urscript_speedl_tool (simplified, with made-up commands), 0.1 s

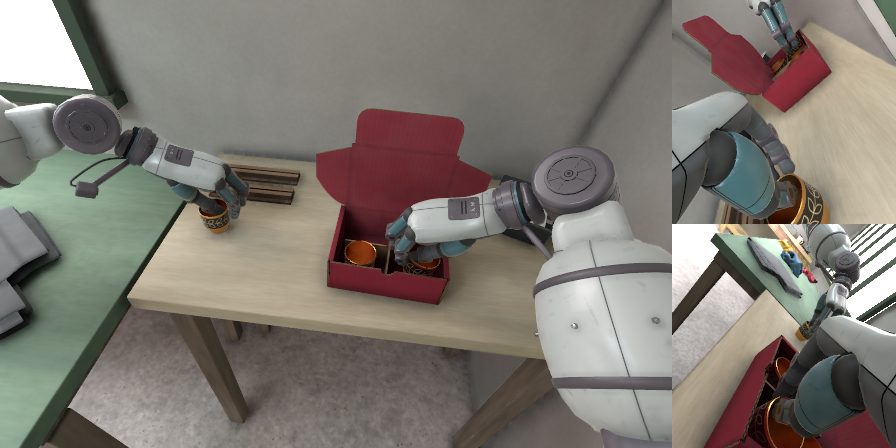R 140 443 378, -19 94 27, -97 -22 9, 0, tips 21 51 153, 28 67 154, 6 67 154. L -203 465 507, 21 95 23, -98 20 5, 9, tips 21 -44 154, 30 -74 155, 5 -72 154. Base. Camera 522, 2 70 71, 100 -3 0

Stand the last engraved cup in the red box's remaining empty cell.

right: speedl(in_tool([0.014, -0.006, 0.045, 0.05, 0.05, -0.03]), a=5)
right: rq_move(255)
right: set_thumb([-0.017, -0.005, 0.005])
right: set_index([0.001, -0.013, -0.003])
right: set_middle([0.004, 0.013, 0.001])
left: speedl(in_tool([0.000, 0.000, 0.000, 0.00, 0.00, 0.00]), a=5)
left: rq_move(255)
left: set_thumb([0.000, -0.012, 0.000])
left: set_index([0.000, 0.017, 0.000])
left: set_middle([0.000, 0.020, 0.000])
set_base([0.000, 0.000, 0.00])
